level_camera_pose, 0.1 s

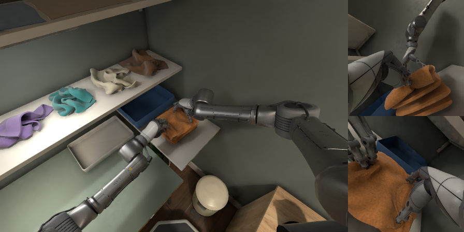R 50 680 580, -2 100 2, -72 -3 69, 104, tips 9 -10 133, 25 113 135, 7 113 135, -11 113 131. L -42 656 479, 51 60 62, -38 80 -46, 2, tips 16 -39 136, 26 -57 136, 7 -57 137, -11 -52 131. Base. Camera 1623, 0 76 65, 100 0 0
R512670395498600502428497569104t500500500i500500500m500500500r500500500 L490664370551560562462580454002t500500500i500500500m500500500r500500500 B500500500

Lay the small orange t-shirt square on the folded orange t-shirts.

R513670396499600502428498569104i499499500m499500500 L490664370551560562462580454000t502481494i498509497m499508496
